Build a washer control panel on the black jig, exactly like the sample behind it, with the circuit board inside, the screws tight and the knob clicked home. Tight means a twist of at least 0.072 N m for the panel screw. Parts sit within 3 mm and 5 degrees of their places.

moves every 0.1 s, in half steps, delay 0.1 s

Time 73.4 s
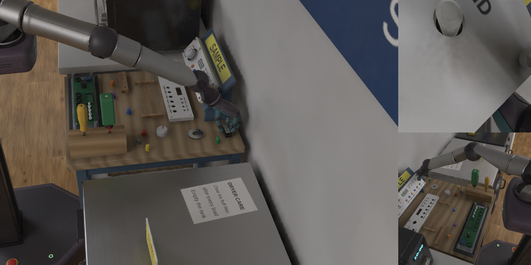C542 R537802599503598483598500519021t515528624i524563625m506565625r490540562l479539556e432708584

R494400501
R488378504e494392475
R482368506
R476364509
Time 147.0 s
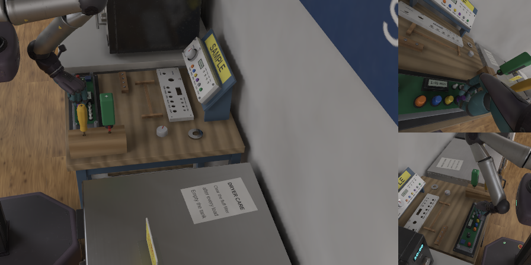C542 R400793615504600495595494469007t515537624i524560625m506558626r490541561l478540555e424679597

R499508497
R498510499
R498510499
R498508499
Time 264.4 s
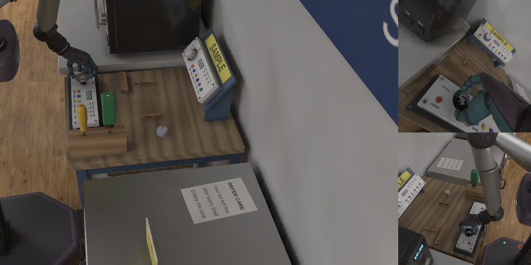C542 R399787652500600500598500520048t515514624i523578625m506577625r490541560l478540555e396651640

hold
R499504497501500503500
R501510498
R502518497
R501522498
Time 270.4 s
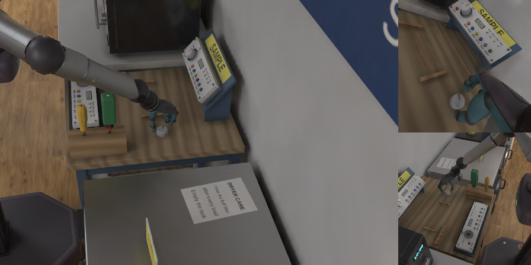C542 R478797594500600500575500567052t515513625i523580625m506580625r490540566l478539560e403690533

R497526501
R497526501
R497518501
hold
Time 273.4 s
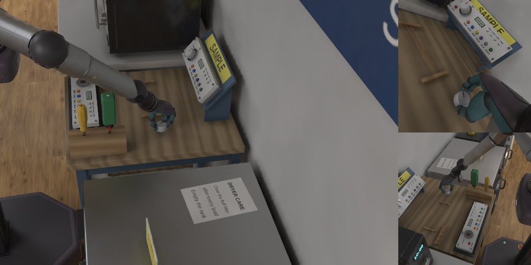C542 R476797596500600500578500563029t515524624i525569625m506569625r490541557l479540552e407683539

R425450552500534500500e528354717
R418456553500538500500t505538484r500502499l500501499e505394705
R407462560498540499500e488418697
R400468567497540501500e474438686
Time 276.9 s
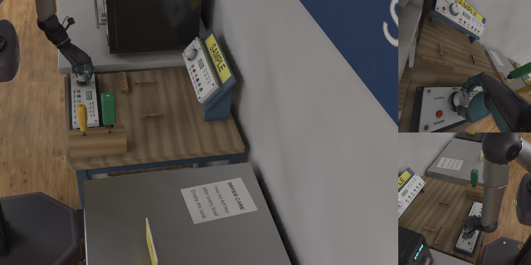C542 R399787651500600500592500461030t515524624i523569625m506569625r490543556l478542551e375647655

R499514497
hold
hold
R499500497
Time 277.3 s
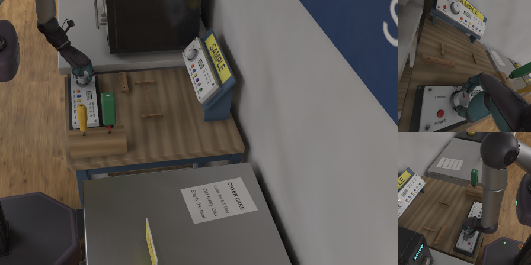C542 R399789651501600500592500462030t515524624i523569625m506569625r490543556l478542551e375650656

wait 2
R499504497
R499510497
R499512497
R499516497t503532489i498483495m500485494
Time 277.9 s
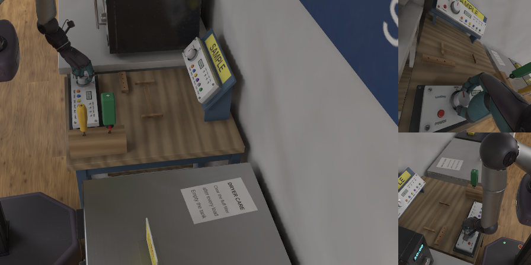C542 R399790651501600500592499462030t515524624i523569625m506568625r490543556l478542551e375651657

Rt503536486i498482494m500483493
R499510497t504540483i498481494m500481492
R499502497t504540484
R499494497
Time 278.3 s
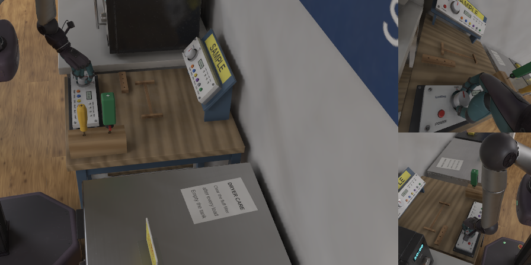C542 R399790651501600500592499462029t515524624i524568625m506568624r490543556l478542551e376651657

R498494499
hold
hold
R499494497
hold
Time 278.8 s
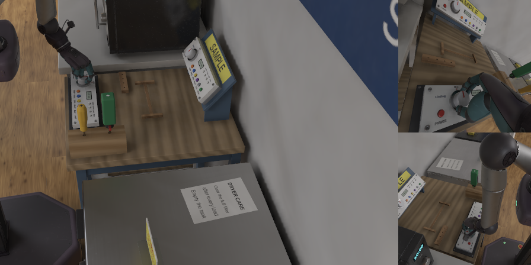C542 R399790651501600500592500461030t515524624i524569625m507568625r490543556l478542551e376651657

hold
R499496497
R499498497t503531489i498485496m499485494
Rt501511498i499495499m500495499
Rt500499500i500501500m500501500
Rt500497500i500503500m500503500
Rt500496500i500505500m500505500
Rt500491500i500511500m500510500r500498504l501498504
Rt499492500i500508500m500508500l500499503
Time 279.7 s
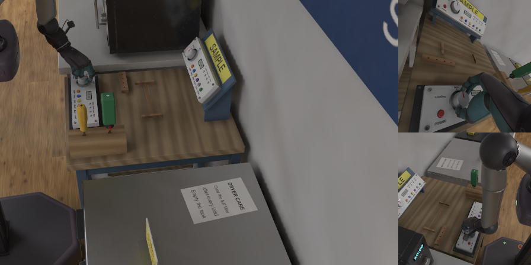C542 R399790651501600500592499462037t516520624i524572625m507572625r490543556l478542551e376651657

R498500499t499496500i500503500m500504500r500498507l501498506
R498498499t500501500r500499504l500499502
R498490499t500502500l501498503
R499480497r500500502l501499503
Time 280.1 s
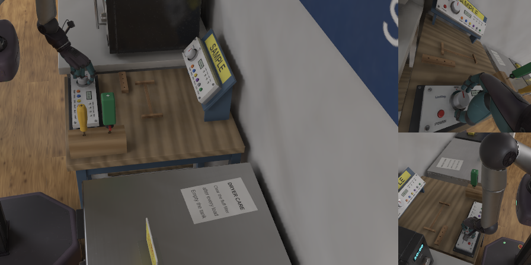C542 R399790651501600500592499462050t515514624i524579625m507579625r490541562l478540556e376651657

R498470496r500500502
R498464496t500494500i500506500m500506500r500500502
R495452492t500484500i499516500m500516500r500500502
R493440489l500501501
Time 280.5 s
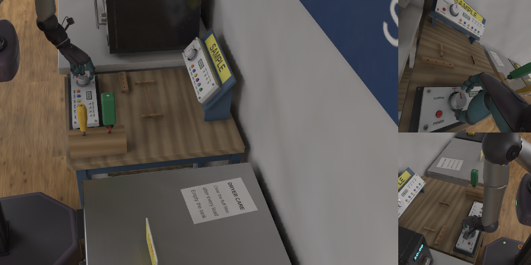C542 R399785651501600500592499462050t515514625i524579625m507579625r490541564l479538559e375646654

R490428482
R486420477i500503500
R485422474r500499500
R484430476
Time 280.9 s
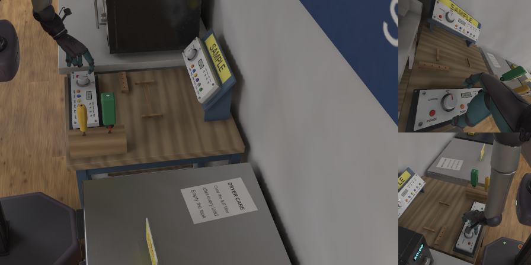C542 R397774649501600500592499462080t515499625i523594625m507594625r490541566l479539560e371635646

R487444480
R489460484
R493476489
hold
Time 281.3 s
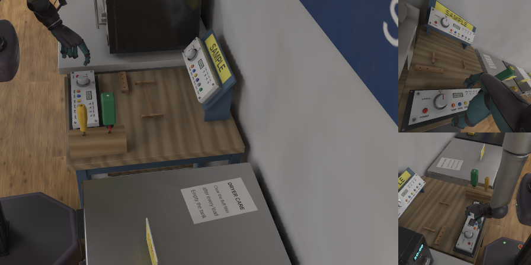C542 R395764646501600500592499462080t515499624i524594625m507594625r490540566l479539560e367626637

hold
hold
hold
hold
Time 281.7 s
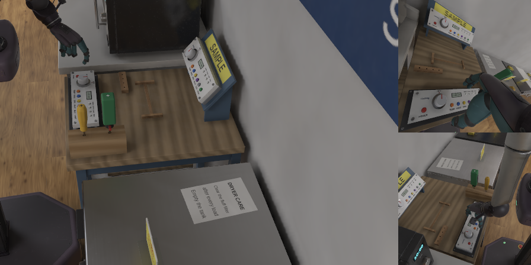C542 R395762645501600500592499462080t515499624i524594625m507594625r490540566l479539560e366625635

hold
hold
hold
hold
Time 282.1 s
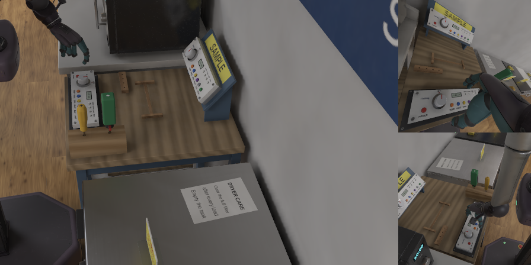C542 R395762645501600500592499462080t515499624i524594625m507594625r490540566l479539560e366625635

hold
hold
hold
hold
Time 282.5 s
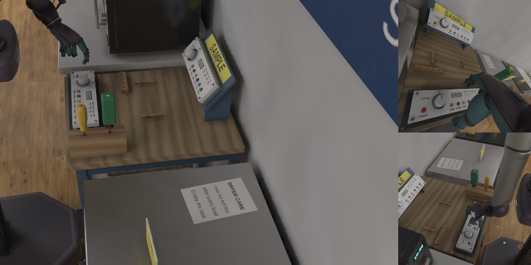C542 R395762645501600500592499462080t515499624i523594625m507594625r490540566l479539560e366625635

done
